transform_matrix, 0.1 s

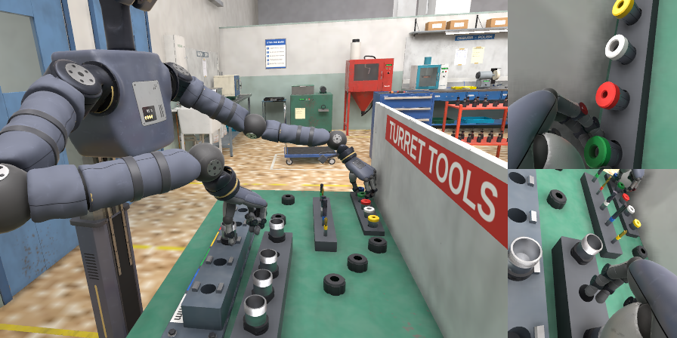R 428 -169 135, 0 0 -100, 48 88 -1, 56, tips 15 11 125, 24 82 125, 6 82 125, -10 40 65, -21 39 59. L 712 369 43, 17 20 -97, -77 64 0, 25, tips 15 -22 124, 24 -63 125, 6 -61 125, -10 -40 65, -21 -39 59. Base. Camera 646 -811 494, -27 92 -29, 96 27 -4
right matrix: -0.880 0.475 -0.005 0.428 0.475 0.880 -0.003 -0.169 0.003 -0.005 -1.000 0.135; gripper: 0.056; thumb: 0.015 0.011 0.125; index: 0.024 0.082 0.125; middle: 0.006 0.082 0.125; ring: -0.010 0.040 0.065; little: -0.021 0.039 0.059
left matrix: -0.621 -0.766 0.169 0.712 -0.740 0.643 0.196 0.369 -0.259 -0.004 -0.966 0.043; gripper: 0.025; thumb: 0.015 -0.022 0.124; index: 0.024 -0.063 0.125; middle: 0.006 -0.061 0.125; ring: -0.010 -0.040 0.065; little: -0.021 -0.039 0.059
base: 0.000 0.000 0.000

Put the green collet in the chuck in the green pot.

right matrix: -0.876 0.483 0.003 0.459 0.483 0.876 -0.001 -0.210 -0.003 0.001 -1.000 0.133
left matrix: -0.621 -0.765 0.171 0.711 -0.740 0.644 0.196 0.369 -0.260 -0.005 -0.966 0.068; gripper: 0.010; thumb: 0.015 -0.033 0.122; index: 0.023 -0.058 0.124; middle: 0.006 -0.056 0.123; ring: -0.010 -0.040 0.062; little: -0.020 -0.039 0.056
